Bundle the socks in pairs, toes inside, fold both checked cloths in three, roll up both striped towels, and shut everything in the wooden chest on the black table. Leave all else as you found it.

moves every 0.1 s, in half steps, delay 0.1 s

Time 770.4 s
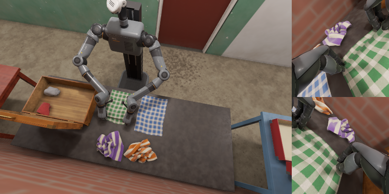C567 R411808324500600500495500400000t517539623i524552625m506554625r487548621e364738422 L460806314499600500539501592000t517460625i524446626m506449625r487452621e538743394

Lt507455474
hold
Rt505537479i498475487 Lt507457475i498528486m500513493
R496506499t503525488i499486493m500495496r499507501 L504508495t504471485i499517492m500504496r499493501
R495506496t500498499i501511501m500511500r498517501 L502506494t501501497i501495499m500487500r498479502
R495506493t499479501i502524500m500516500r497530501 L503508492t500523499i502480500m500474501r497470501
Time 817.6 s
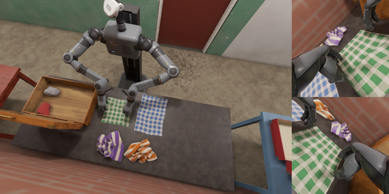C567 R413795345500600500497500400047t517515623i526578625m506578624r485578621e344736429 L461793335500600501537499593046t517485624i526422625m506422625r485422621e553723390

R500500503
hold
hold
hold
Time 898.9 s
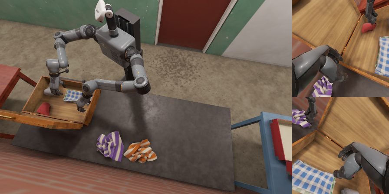C567 R337751364500600499473499404045t517516624i526577625m506578625r485577621e321726474 L388750331500600500577501563045t517484624i526422625m506422624r485422621e498686342

L508494493500506500500
L498500499
R497502500
hold
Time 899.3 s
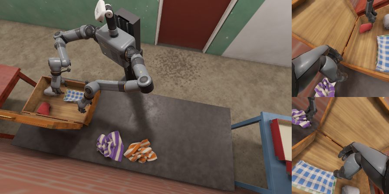C567 R337751365500600500472500404045t517516624i526577625m506578625r485577621e321725473 L389750330500600500579501561045t517484624i526422625m506422624r485422621e499686343

hold
hold
L501500498
hold
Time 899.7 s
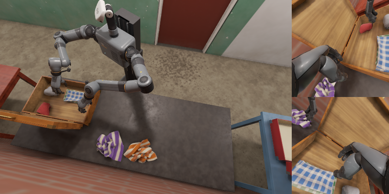C567 R338751365500600500472500404045t517516624i526577625m506578625r485577621e321725473 L389750330499600500579501561045t517484624i526422625m506422624r485422621e499686343

L500500500
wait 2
B501500503
B502500513
B504500527
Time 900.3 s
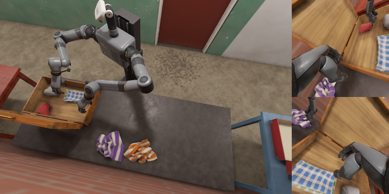C567 R338751364500600500473500404045t517516624i526577625m506578625r485577621e320725472 L389749330500600500579501562045t517484624i526422625m506422624r485422621e500686343

R502500497 L502500497 B507500542
R504500495500500500500 L505502497 B509500553
R504500495 B511501562
L503500500 B512501570
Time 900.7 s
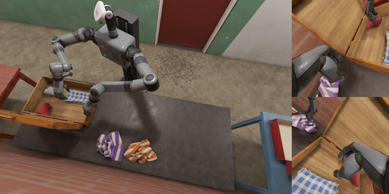C567 R349751348500600500485500401045t517516624i526577625m506578625r485577621e318726449 L405750320500600500570501571045t517484624i526422625m506422624r485422621e515686349

B513501574
B513501575
B513501575
B512501573
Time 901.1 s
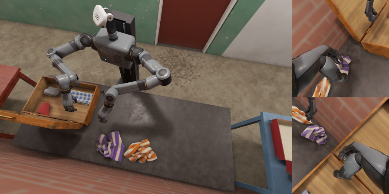C567 R374751324500600500507500400045t517516624i526577625m506578625r485577621e321726416 L434750310500600500553501585045t517484624i526422625m506422624r485422621e535686362

B511501566
B510501557
B509501546
L497500500501500498500 B506500533
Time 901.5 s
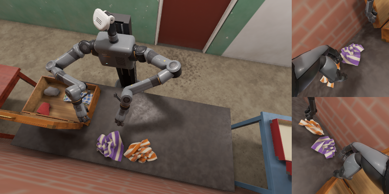C567 R398751309500600500526500403045t517516624i526577625m506578625r485578621e328726390 L461750306500600499536501593045t517484624i526422625m506422624r485422621e549686375

R497500500 B503500519
R496500502 L496498502
R495498503
hold
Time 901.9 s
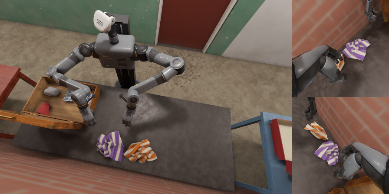C567 R405751305500600500531500405045t517516624i526577625m506578625r485577621e330726386 L467750305500600500531500595045t517484624i526422625m506422624r485422621e551686377

L498500499
hold
hold
hold
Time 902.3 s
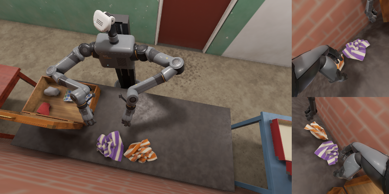C567 R404751305500600500531500405045t517516624i526577625m506578625r485577621e330726386 L467750305500600500531500595045t517484624i526422625m506422624r485422621e551686377

R499508492497504500500 L506510479497502500500
R499518482494510498500 L514520457493504502500
R499524476492512497500 L515526448493506502500
R499524476493510499500 L517526447493506502500
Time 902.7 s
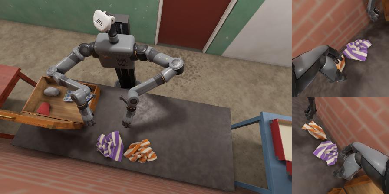C567 R404753303501600497526497404045t517516624i526577625m506578625r485578621e331728386 L468752299499600497533503594045t517484624i526422625m506422624r485422621e550688375

R499522479493510499500 L515526448492504504500
R499522479491512498500 L514524450492504504500
R499524479492512497500 L516524451492506504500
R497522478492510497500 L517524450492506504500
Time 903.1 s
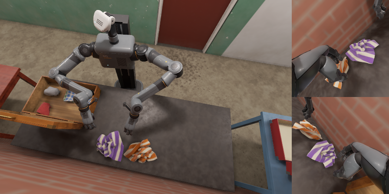C567 R404758298501600491518491402045t517516624i526577625m506578625r485578621e333732385 L471758288497600492537508593045t517484624i526422625m506422624r485422621e549692372

R497522478493510499500 L515526448492504504500e488516483
R501522480493510499500 L515524453493504502500
R500514487 L508514471
R500504497498502499500 L503504490
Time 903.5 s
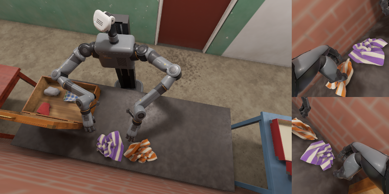C567 R404763293502599487511487402045t517516624i526577625m506578625r485578621e334735385 L475763277495599488540513591045t517484624i526422625m506422624r485422621e547695369

hold
hold
R500500500
hold
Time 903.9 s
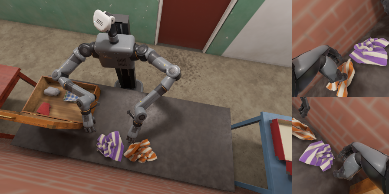C567 R404763293502599486511486402045t517516624i526577625m506578625r485578621e334735385 L475763277495599487540514591045t517484624i526422625m506422624r485422621e547695369

R500502497
L498500499
hold
hold
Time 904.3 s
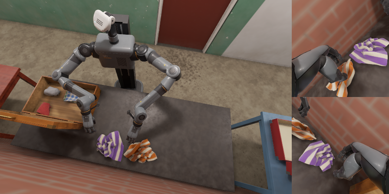C567 R404763293502599486511486402045t517516624i526577625m506578625r485578621e335735385 L475763277495599487540514591045t517484624i526422625m506422624r485422621e547695369

hold
B500500504
B500500516
B500500534
R504500498 L504500501 B500500552
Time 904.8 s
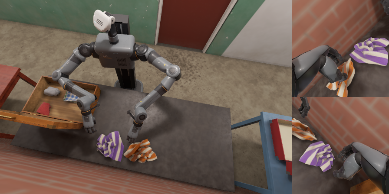C567 R407763292503599486514486402045t517516624i526577625m506578625r485578621e337735380 L479763278495599487537513592045t517484624i526422625m506422624r485422621e550695374

L509500502 B500500563
R507498501 B500500567
L502500501499500502500 B500500566
B500500559
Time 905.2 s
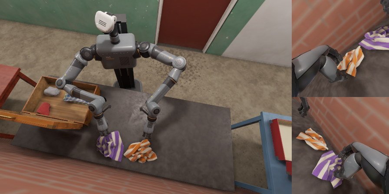C567 R438763288505599487531486406045t517516624i526577625m506578625r485578621e352735361 L510763287497599487520514597045t517484624i526422625m506422624r485422621e562696396

B500500549
R497500500 L497498500 B500500533
L496498499 B500500515
R493500499 L494498498
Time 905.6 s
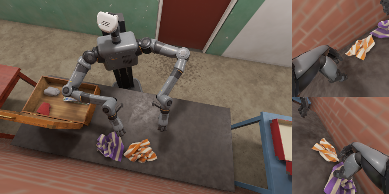C567 R458763288506599488544486411045t517516624i526577625m506578625r485578621e362735351 L531763297499599486507514599045t517484624i526422625m506422624r485422621e567696409

hold
hold
L500500500
hold
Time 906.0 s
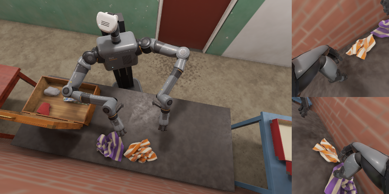C567 R457763288506599488543486411045t517516624i526577625m506578625r485578621e361735352 L529763297499599486507514599045t517484624i526422625m506422624r485422621e567696408

hold
R500500500
hold
hold
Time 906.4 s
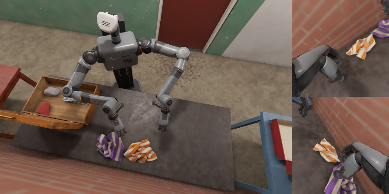C567 R457763288506599488543486411045t517516624i526577625m506578625r485578621e361735352 L529763297499599486507514599045t517484624i526422625m506422624r485422621e567696408

R497510482502506501500r500501500 L472508503503506500500
R490518461504512501500t500498500i500502500m500502500r500502500 L445516505504510498500
R487524452506514502500 L431520504504512498500
R487524452504514501500 L431520504506514499500
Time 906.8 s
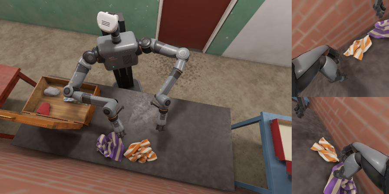C567 R456766283505599490538488408047t517515624i526578625m506578625r485579621e364736351 L522765298499599488512512599045t517484624i526422625m506422624r485422621e565697405

R489522453504512501500 L433520508506514499500
R490520454504512501500 L434518509506512499500e481504469
R490522454504514501500 L433520508506512499500e478502467
R489524453504514501500 L432520505504514498500
